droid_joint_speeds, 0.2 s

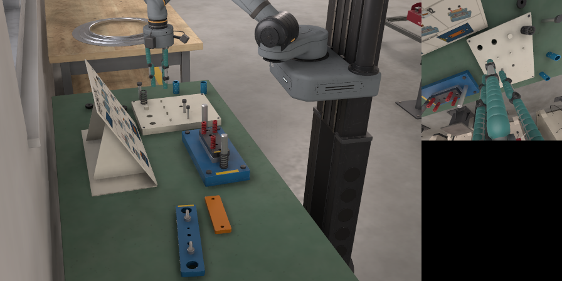R joints -34 76 45 87 -15 57 -84, 506 -186 165, -1 1 -100, 45 -89 -2, 37. Torso joints 854. Base. Camera 685 1518 879, -18 -86 -48, -98 20 1

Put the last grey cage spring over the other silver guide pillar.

[0.77, -0.61, 0.34, -0.67, -0.13, 0.40, -0.51, 0.71, 0.000, 0.000, 0.000, 0.00]
